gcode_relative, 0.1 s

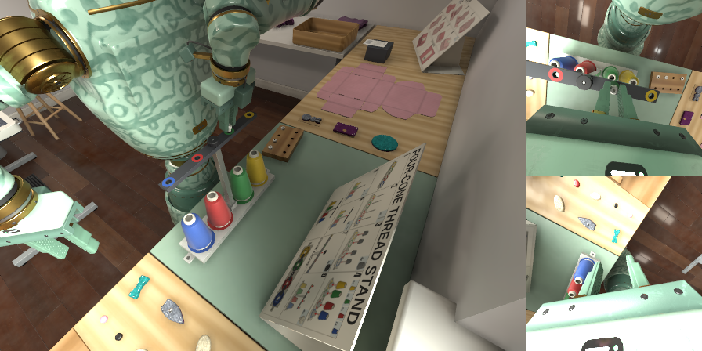R 289 -418 242, 1 2 -100, -74 -67 -2, 42. L 339 -59 289, -26 0 -96, 0 100 0, 14. Base. Camera 668 -369 604, -41 52 -75, 83 56 -6

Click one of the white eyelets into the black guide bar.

T2 G91 G1 X0.0 Y-0.1 Z-3.4 A0.0 B0.0 C0.0 S0.0
